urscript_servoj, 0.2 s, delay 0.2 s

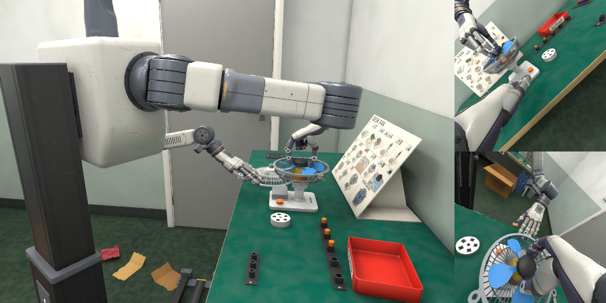R joints 78 47 -85 70 120 -79 -86, 574 -258 1029, 0 -1 -100, -22 97 -1, 54, tips 15 12 124, 24 81 125, 7 81 125, -10 41 63, -22 40 55. L joints 33 20 -54 99 49 -60 -15, 475 -44 907, 3 -8 -100, -37 93 -9, 29, tips 56 -104 74, 26 -141 100, 4 -153 102, -18 -145 97, -40 -122 85. Torso joints 811. Base. Camera -334 -716 1356, 72 63 -29, 66 -76 -1
servoj([1.3629, 0.8189, -1.4853, 1.2184, 2.1002, -1.3784, -1.4963]) # right
rq_move(113) # right
set_thumb([0.015, 0.012, 0.124]) # right
set_index([0.024, 0.081, 0.125]) # right
set_middle([0.007, 0.081, 0.125]) # right
set_ring([-0.010, 0.041, 0.063]) # right
set_little([-0.022, 0.040, 0.055]) # right
servoj([0.5675, 0.3559, -0.9486, 1.7260, 0.8469, -1.0544, -0.2587]) # left
rq_move(179) # left
set_thumb([0.056, -0.104, 0.074]) # left
set_index([0.026, -0.141, 0.100]) # left
set_middle([0.004, -0.153, 0.102]) # left
set_ring([-0.018, -0.145, 0.097]) # left
set_little([-0.040, -0.122, 0.085]) # left
set_torso([0.811])
set_base([0.000, 0.000, 0.0000])

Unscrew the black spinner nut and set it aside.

servoj([1.4062, 1.0461, -1.6057, 1.6263, 1.7877, -0.8140, -0.5161]) # right
set_middle([0.007, 0.080, 0.125]) # right
set_ring([-0.010, 0.040, 0.066]) # right
set_little([-0.021, 0.039, 0.059]) # right
servoj([0.5677, 0.3567, -0.9482, 1.7241, 0.8486, -1.0531, -0.2609]) # left
rq_move(178) # left
set_thumb([0.056, -0.104, 0.075]) # left
set_index([0.026, -0.144, 0.096]) # left
set_middle([0.004, -0.154, 0.102]) # left
set_little([-0.040, -0.123, 0.085]) # left
